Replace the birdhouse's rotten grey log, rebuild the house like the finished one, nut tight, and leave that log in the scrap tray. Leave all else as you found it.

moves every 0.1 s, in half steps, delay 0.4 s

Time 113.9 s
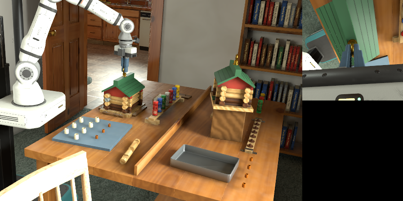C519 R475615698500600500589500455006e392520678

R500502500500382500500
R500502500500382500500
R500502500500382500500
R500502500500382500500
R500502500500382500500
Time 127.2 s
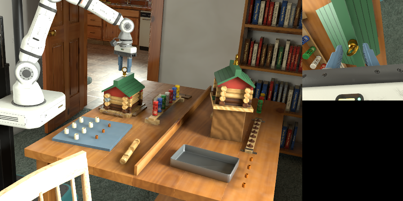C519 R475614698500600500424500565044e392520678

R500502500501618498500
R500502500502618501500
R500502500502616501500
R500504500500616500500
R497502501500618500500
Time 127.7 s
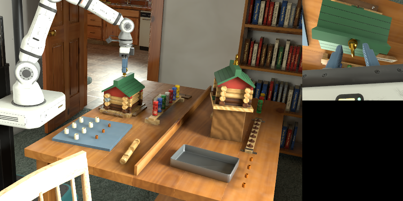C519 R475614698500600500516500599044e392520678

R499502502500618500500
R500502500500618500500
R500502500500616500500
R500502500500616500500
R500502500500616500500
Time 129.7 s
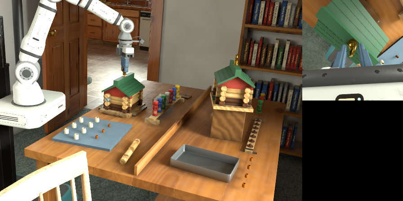C519 R475615698500600500548500412021e392520678

hold
R500502500500476500500
R500502500500432500500
R500502500500398500500
R500502500500384500500
R500502500500382500500
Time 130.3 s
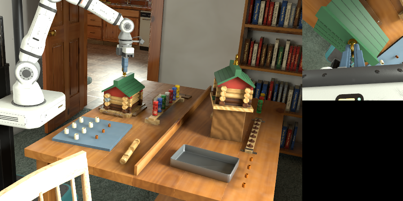C519 R475615698500600500548500412006e392520678

R499502502500382500500
R499502502500384500500
R499502502500384500500
R499502502500382500500
R499502502500382500500
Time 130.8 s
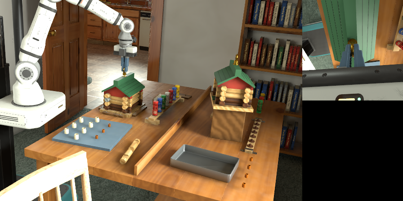C519 R475615698500600500597500475006e392520677

R499502502500382500500
R499502502500382500500
R497502501500382500500
R497502501500384500500
R497502501500384500500
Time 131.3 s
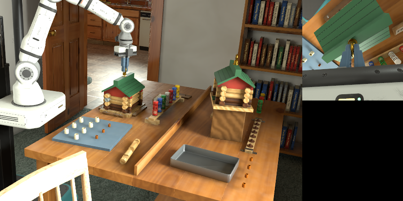C519 R475614698500600500572500570006e392520678

R498502499500382500500
R498502499500382500500
R498502499501382498500
R498502499501382498500
R498502499500384500500
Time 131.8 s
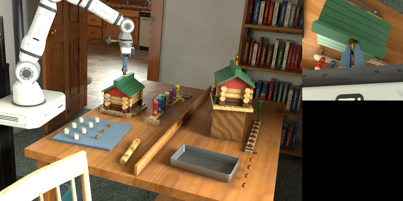C519 R475614698500600500478500597006e392520678

R498502499500384500500
R498502499500382500500
R498502499500382500500
R500502500500382500500
R500502500500382500500
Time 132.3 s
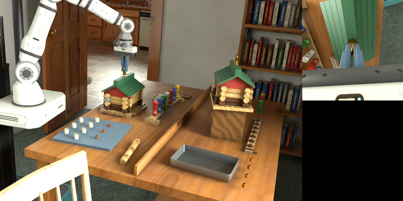C519 R475614698500600500405500531006e392520678

R500502500500382500500
R500502500501384498500
R500502500501384498500
R500502500500408500500
R500502500500450500500
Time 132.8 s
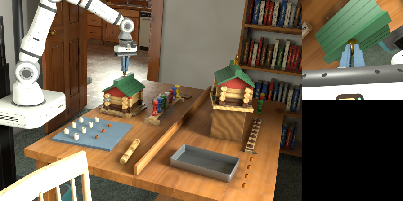C519 R475614698500600500425500434006e392520678

hold
hold
hold
hold
hold
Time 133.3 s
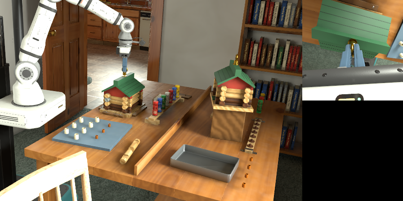C519 R475614698500600500497500400006e392520678

hold
hold
R500504500500500500538
hold
hold
R500502500
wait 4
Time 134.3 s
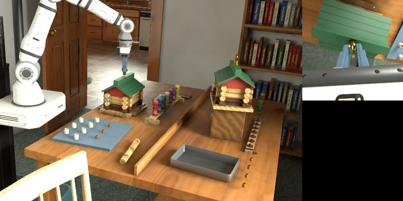C519 R475615698500600500498500400021e392520678

R500502500500522500500
R500502500500562500500
R500502500500594500500
R500502500500604500500
R500502500500606500500
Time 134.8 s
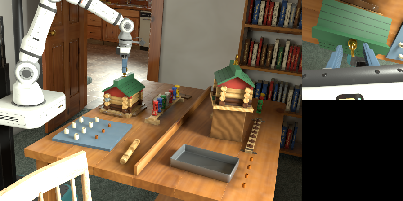C519 R475614698500600500498500400044e392520678

R500502500500606500500
R500502500500606500500
R500502500500606500500
R498502499500608500500
R498502499500608500500
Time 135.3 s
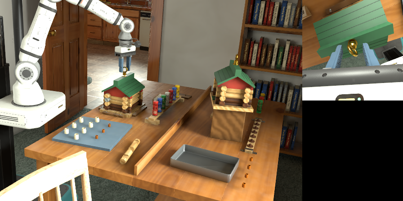C519 R475614698500600500431500428044e392520678

R500502500500606500500
R500502500500606500500
R500502500500606500500
R500502500500606500500
R500502500502584501500
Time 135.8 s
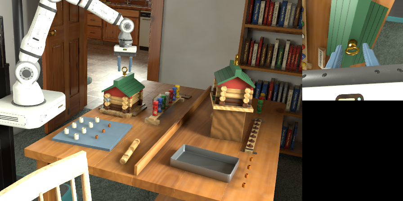C519 R475614698500600500401500513044e392520677

R500502500502544501500
hold
hold
hold
R500502500500500500460
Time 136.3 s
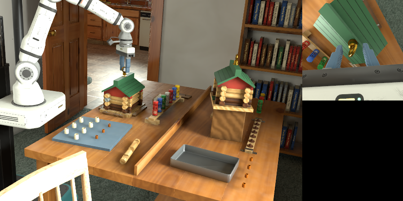C519 R475614698500600500447500585044e392520678

R500502500500500500460
R499502502498500499460
R500502500500500500460
R500502500500500500467
hold
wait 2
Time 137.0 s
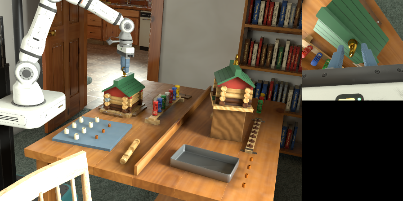C519 R475614698500600500452500588033e392520678

hold
hold
R498502499500478500500
R498502499500438500500
R498502499500406500500
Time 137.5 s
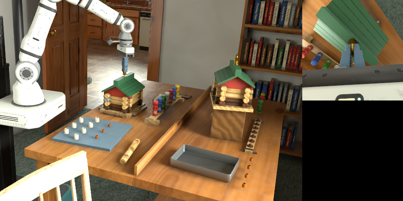C519 R475614698500600500452500588006e392520678

R500502500500394500500
R500502500500394500500
R500502500500394500500
R500502500500394500500
R500502500500394500500
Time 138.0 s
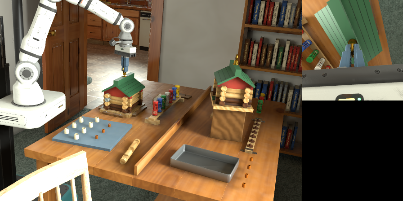C519 R475614698500600500418500557006e392520677

R500502500500394500500
R500502500500394500500
R500502500501392498500
R498502499501392498500
R498502499500394500500
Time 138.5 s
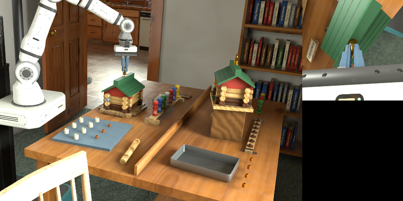C519 R475614698500600500405500469006e392520678

R500502500498394499500
R500500500500416500500
R500496500500456500500
R500492500
R500490500
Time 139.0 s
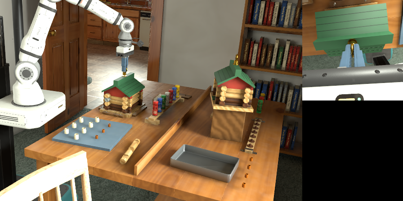C519 R475614698500600500469500405006e392520677

R500492500
hold
hold
hold
R500484500
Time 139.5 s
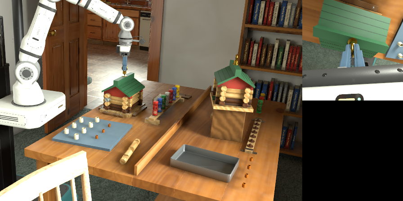C519 R475612698500600500498500400006e391520677

R499466497
R507462481500510500500
R514474460500522500500
R523500441500532500500
R525524433500538500500
R527540430500540500500
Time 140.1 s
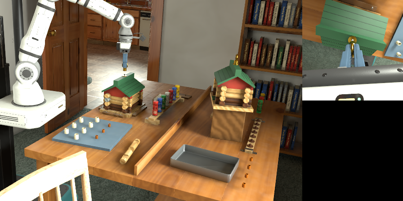C519 R475608698500600500497500400006e390519677

R527546430500538500500
R525548429498538499500
R525548429498540499500
R527548430500540500500
R527548430500538500500
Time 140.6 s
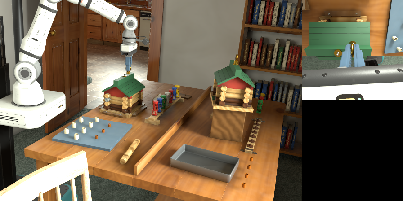C519 R481611682500600501467501406006e393520673

R527548430498538499500
R525546429498538499500
R525546429500540500500
R525548429500540500500
R527550430500538500500
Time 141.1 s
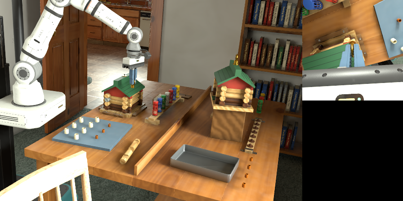C519 R488622664500600501437500422006e403524668

R526554432498538499500
R526564432498538499500
R524576435498536499500
R520588449500528500500
R514592464500520500500
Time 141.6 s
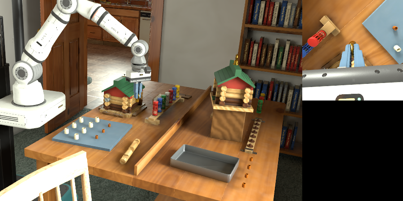C519 R495634647500600501415500448006e413531660

R507574481
R501552494498504499500
R499534502
R499526502
R500516500
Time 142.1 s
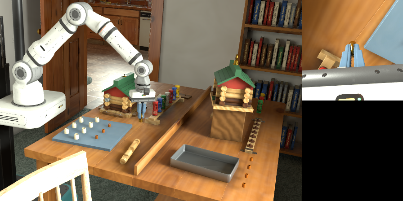C519 R500655633499600500404500471006e426542652

hold
hold
R500502500501500498538
hold
hold
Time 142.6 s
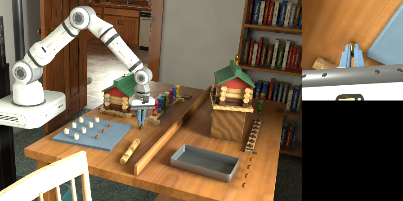C519 R500662633500600500404500472006e429546651

hold
hold
hold
hold
hold
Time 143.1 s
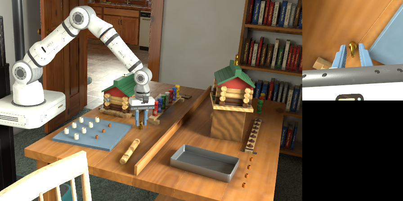C519 R500662633501600500404501472031e429546651

R500492500
R500472500
R499450502
R496436507499502502500
R490426524496508502500
R481422549495514501500
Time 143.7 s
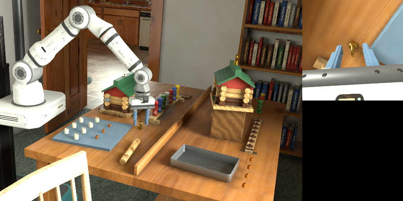C519 R500660633501600500404501472044e429545651

R472422572494520503500
R465430584491524504500
R466438589491526504500
R464440593489528503500
R463440592490528501500
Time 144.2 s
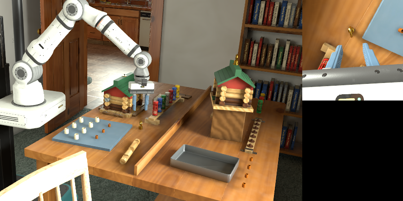C519 R498642640500600497402499479044e421537656

R463440592490528501500
R464442593490526501500
R465442591490526501500
R464444593490528501500
R463446594488528500500
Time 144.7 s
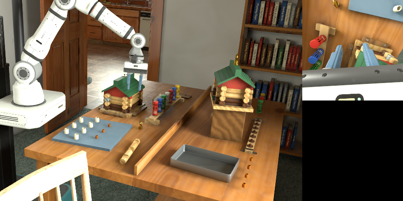C519 R488626663496599489400497503044e408527668

R464472593488526500500
R467510588489526498500
R474548564493520500500
R488570532
R495572509
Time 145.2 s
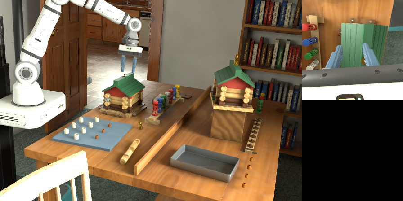C519 R479611687493598480404498526044e398523678

R500558500500500500500
R500536500
R500516500
hold
hold
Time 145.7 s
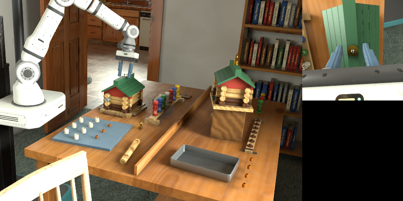C519 R475623697490597476407500537044e401525684

hold
R500502500500500500460
R500502500500500500460
R500502500500500500460
R500502500500500500461
hold
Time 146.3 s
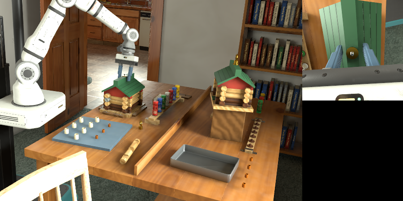C519 R475626697490597476407500537044e403526685

hold
hold
hold
R500490500
R500468500
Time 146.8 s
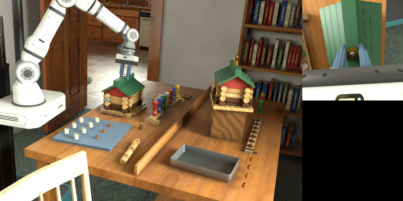C519 R475626697490597476407500537024e403526685

R500444500
R500424500
R500416500
R500412500
R500412504501504498500
R504410514501512498500
R508424526502522497500
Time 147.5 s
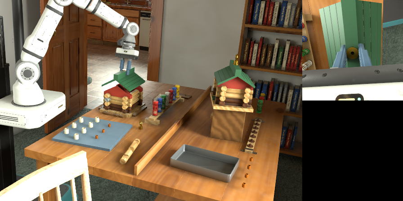C519 R475616697490597476407500537024e399524683

R512452539504530498500
R514482548505536496500
R515500550505540496500
R515508550504540498500
R514514548504538498500
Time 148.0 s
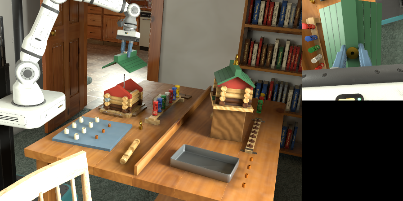C519 R475594700490597478410501544024e395522682

R516518549504538498500
R513520549504540498500
R513520549503540499500
R514520548503538499500
R516518549503538499500
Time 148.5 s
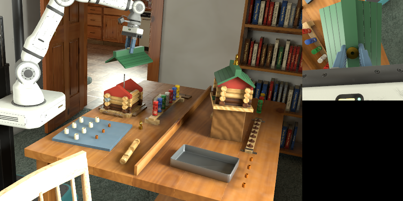C519 R479593712486598485430501571024e401525686

R515518550502540501500
R513518549502540501500
R514520548502538501500
R514518548502538501500
R515518550501540503500
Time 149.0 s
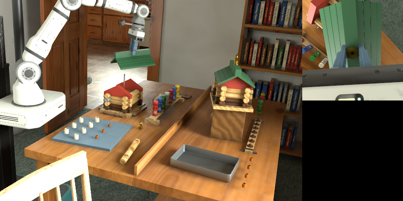C519 R483597725483598492459500591024e408530691

R515520550502540504500
R514524548501538505500
R514532548501538505500
R513546549500538504500
R512566546500536504500
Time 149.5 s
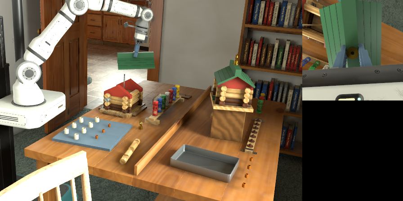C519 R486602738480598499493499600024e415536696

R510590538500532504500
R509608528500524504500
R505616515501512503500
R501614505
R500610500
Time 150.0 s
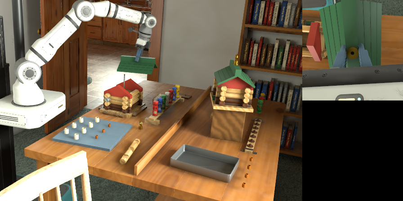C519 R490612750477597507526499596024e422543702

R498594499
R500570500
R500546500
R498532499
R498520499500502500500
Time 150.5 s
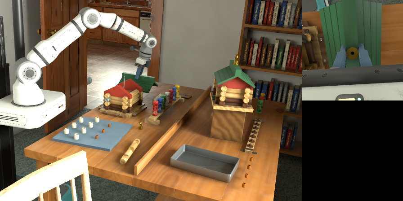C519 R491640754476597510537500593024e428552706

hold
R501502498
hold
hold
hold
